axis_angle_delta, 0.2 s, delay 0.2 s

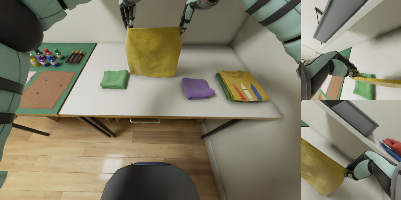R 671 -124 1043, 10 19 -98, 99 -1 10, 0, tips 11 30 105, 18 39 105, 3 39 106. L 671 81 1044, 0 6 -100, -75 -66 -4, 0, tips 9 -33 106, 18 -43 106, 8 -45 107. Base. Head 0 41. Camera 220 0 1225, 54 0 -84, 0 -100 0

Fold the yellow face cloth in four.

right position: -2.2 0.0 -3.3; rotation: -0.63 0.78 -0.02 2.0; gripper: 0.0; thumb: 0.5 3.0 -1.4; index: -0.3 -1.8 -0.9; middle: 0.1 -0.9 -0.6
left position: -2.2 0.0 -3.3; rotation: -0.09 0.06 -0.99 2.8; thumb: 0.6 -3.2 -1.5; index: -0.3 2.0 -1.0; middle: -0.3 1.2 -0.6
base: 0.0 0.0 0.0
head: -0.1 0.0
